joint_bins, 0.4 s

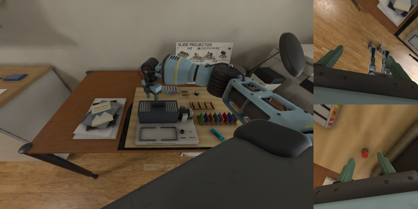R joints 108 27 -89 69 -95 86 -70, 614 -197 70, 0 -1 -100, -93 -37 1, 57. L joints 150 58 -86 107 -60 115 -123, 397 304 401, 0 0 -100, 0 -100 0, 110. Torso joints 419. Base. Head -24 47. Camera 180 -33 520, 62 -28 -73, -41 -91 0

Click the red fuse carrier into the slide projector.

121 127 127 122 125 120 123 92 128 128 128 128 128 128 128 255 128 128 128 128 128 128
